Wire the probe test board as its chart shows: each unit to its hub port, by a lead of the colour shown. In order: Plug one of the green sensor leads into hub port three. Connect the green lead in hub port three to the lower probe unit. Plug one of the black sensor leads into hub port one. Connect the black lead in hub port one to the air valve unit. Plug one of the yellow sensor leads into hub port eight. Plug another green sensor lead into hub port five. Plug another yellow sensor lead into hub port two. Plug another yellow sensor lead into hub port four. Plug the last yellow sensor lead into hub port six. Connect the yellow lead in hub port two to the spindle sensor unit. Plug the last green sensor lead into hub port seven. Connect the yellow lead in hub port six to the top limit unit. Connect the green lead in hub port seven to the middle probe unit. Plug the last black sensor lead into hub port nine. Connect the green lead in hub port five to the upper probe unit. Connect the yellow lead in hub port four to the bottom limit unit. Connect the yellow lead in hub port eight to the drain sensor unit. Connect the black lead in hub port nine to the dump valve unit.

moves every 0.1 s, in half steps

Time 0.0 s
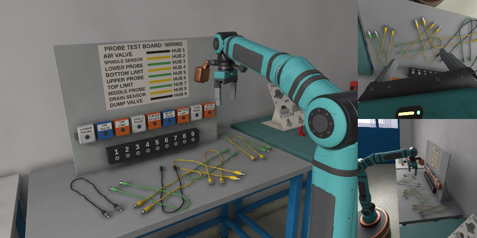C518 R546569519500600500438500422110

R500498497
R499498496
R498496494501500502500
R493494485504502505500
R486490473509504511500
R474486454517508518500
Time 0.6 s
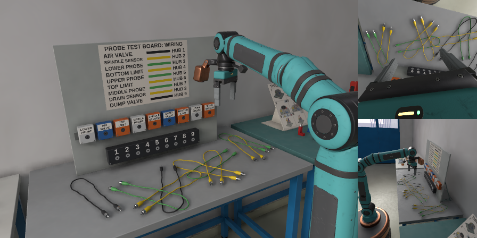C518 R544568516496600503437500423110

R463480435524510527500
R451474418529514533500
R443470404535516538500
R439468399538516541500
R437466395542516543500
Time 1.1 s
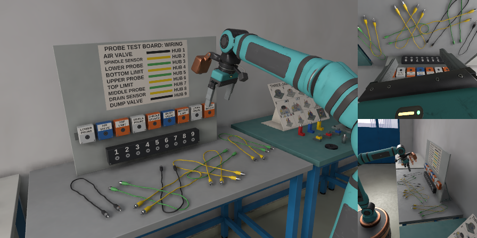C518 R533563499474593526429500430110

R439464395544516541500
R439464395545518540500
R444464400541516538500
R449466408539514534500
R456468417537512531500
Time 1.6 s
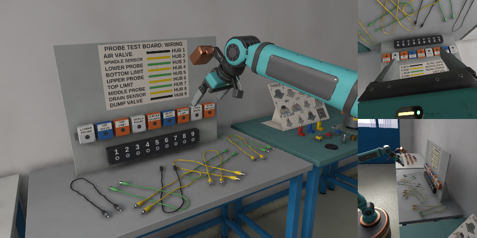C518 R521556479458571556421501439110

R459472425533512526500
R462474430532510524500
R465474436528508523500
R470476444525506520500
R477480455521506516500
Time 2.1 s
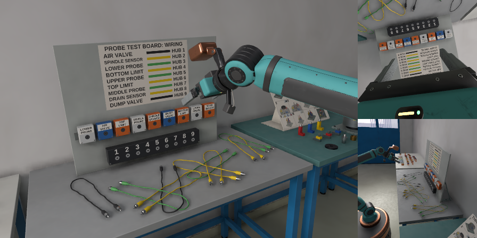C518 R515552466453552572416500445110

R484486471
R490494483506502505500
hold
hold
hold
hold
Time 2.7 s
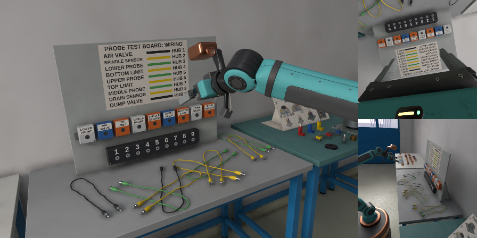C518 R512550462453546575415500447110

B500496500
B499487500
B499474500
B498462500
B498452501
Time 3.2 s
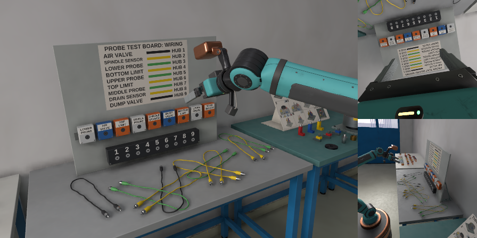C518 R517550467453546576415500447110

B497445501
B497439500
B497434500
B497433501
B497434501
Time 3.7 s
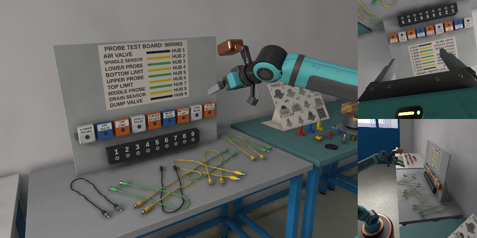C518 R540550494453546575415500447110

B498438500
B498444500
B498453501
B498463501
B499474500
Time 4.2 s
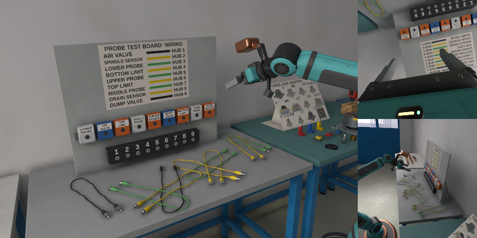C518 R557550513452546575416500446110

B499486500
hold
hold
hold
hold
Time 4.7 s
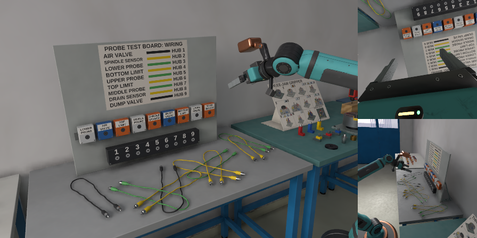C518 R560550517452546575416500446110

R498500499500498500500
R492504497498494499497
R476514492494480495500
R458524486489466492492
R439536480484450485500
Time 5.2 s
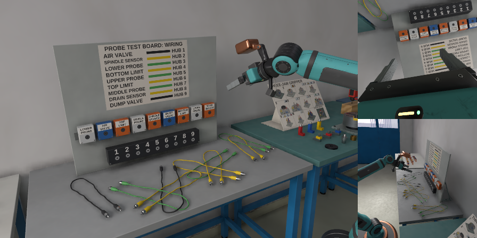C518 R558552516448548571419500441110

R427544473480438480486
R417552470480426477500
R410556466481418474495
R406558463485412469500
R405560463487408466494
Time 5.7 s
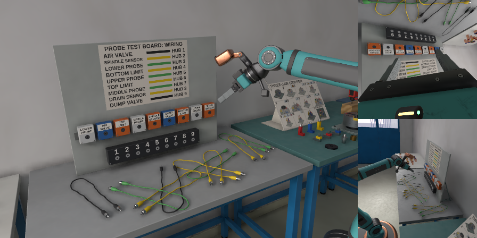C518 R540563510432567530461501408091

R406564463491406463500
R408564462494404462495
R411564465501404462500
R414564467506406460494
R416562469512406462500
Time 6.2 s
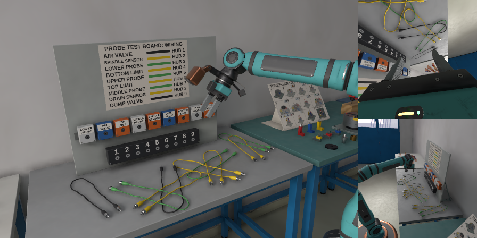C518 R520577503449585487528502404074

R419562472515406463494
R419562475520406468500
R418562478525406471495
R415560481528408474500
R415560483532408478494
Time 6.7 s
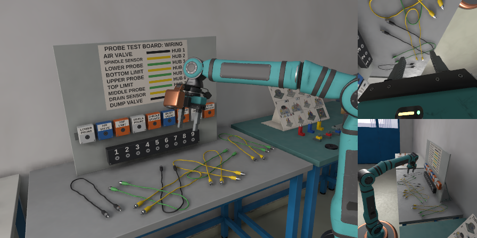C518 R503590498484596479583501444063

R412558485535408484500
R410558487537408489495
R408556489538408494500
R405556490538408499494
R403556490538408506500
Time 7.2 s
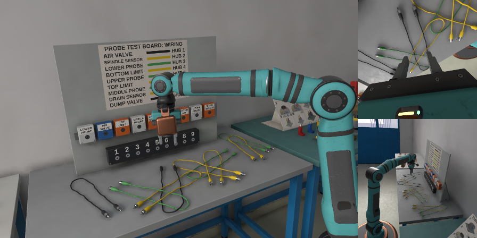C518 R483603496500600501600500509046

R401554489537408511495
R400554488535408516500
R397554485533408521495
R399554485528410524500
R401554483525414527497
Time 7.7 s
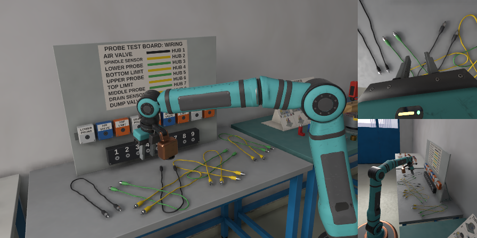C518 R463614494484597520576500565036

R415554486519426526500
R432548487513440525500
R455536489508460519500
R476520493504476511500
R490508498
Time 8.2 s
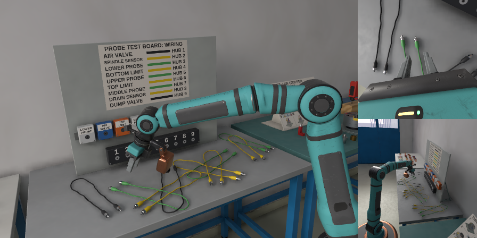C518 R447625491460590518539499592033

R500502500499496503500
hold
hold
R502496499
hold
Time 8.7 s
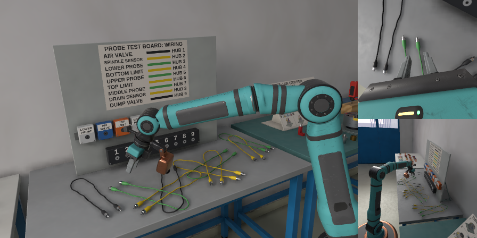C518 R446626490458589516536500593033

hold
hold
R504494500
hold
hold
R504496500
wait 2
R497506503
